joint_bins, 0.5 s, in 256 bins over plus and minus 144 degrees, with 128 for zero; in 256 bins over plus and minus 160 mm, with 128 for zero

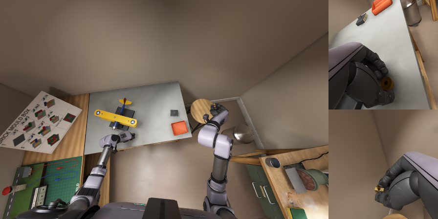R joints -12 3 135 145 62 -88, 483 -262 411, 83 7 -56, 22 -95 20, 1, tips 15 36 124, 21 51 125, 5 53 125, -11 45 120, -28 49 110. L joints -14 18 83 58 -54 -77, 296 302 23, 0 0 -100, -57 82 0, 35, tips 15 -22 124, 23 -72 126, 5 -71 125, -11 -40 66, -27 -38 59. Torso joints 777. Base. Camera 216 5 984, 36 3 -93, 8 -100 0

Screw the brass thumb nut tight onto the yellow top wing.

128 128 128 128 128 128 0 128 128 128 128 128 128 128 128 128 128 128 128 128 128 128 129 128 127 128 128 127 15 129 121 127 128 134 127 128 134 127 128 128 127 128 128 128 128 128 128 128
